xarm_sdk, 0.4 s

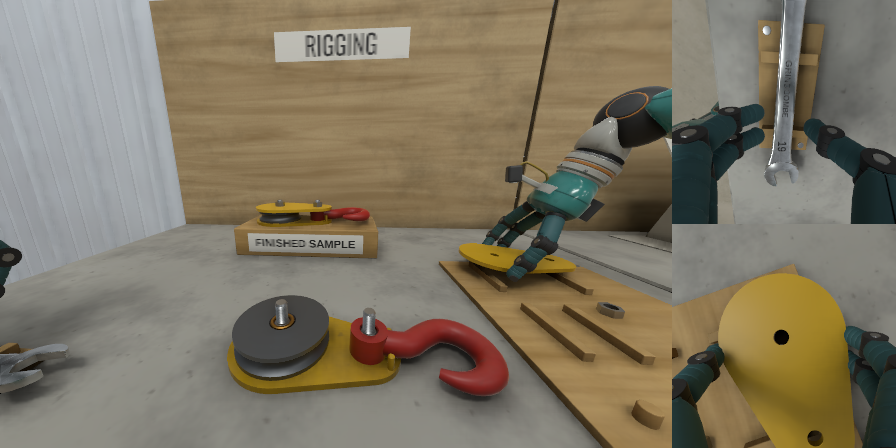R 574 -253 30, 13 45 -88, 96 -29 -1, 99, tips 0 -60 146, 12 57 147, -12 56 147. L 335 356 45, 0 0 -100, 100 1 0, 34, tips 0 26 145, 12 -25 147, -12 -25 146. Base. Head 4 14. Camera 202 6 174, 97 7 -24, 7 -100 0
right.set_servo_cartesian([574.1, -253.3, 29.6, -179.6, -28.2, 72.9])
right.set_gripper_position(668)
right.move_thumb(0.0, -59.6, 146.4)
right.move_index(11.5, 57.4, 147.0)
right.move_middle(-11.5, 55.7, 147.2)
left.set_servo_cartesian([334.9, 356.0, 45.3, -180.0, 0.1, 90.5])
left.set_gripper_position(230)
left.move_thumb(0.0, 26.2, 145.0)
left.move_index(11.5, -25.1, 146.8)
left.move_middle(-11.5, -24.8, 146.3)
base.move(0.0, 0.0, 0.0)
head.move(3.9, 14.0)

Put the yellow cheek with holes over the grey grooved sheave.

right.set_servo_cartesian([574.2, -253.3, 40.6, -179.8, -28.1, 73.0])
right.set_gripper_position(566)
right.move_thumb(0.0, -28.6, 145.5)
right.move_index(11.5, 34.4, 147.3)
right.move_middle(-11.5, 34.1, 147.2)
left.set_servo_cartesian([334.4, 356.0, 45.1, -179.9, 0.1, 90.4])
left.set_gripper_position(232)
left.move_thumb(0.0, 26.5, 145.1)
left.move_index(11.5, -25.1, 146.1)
left.move_middle(-11.5, -25.2, 146.4)
base.move(0.0, 0.1, 0.0)
head.move(3.8, 14.0)
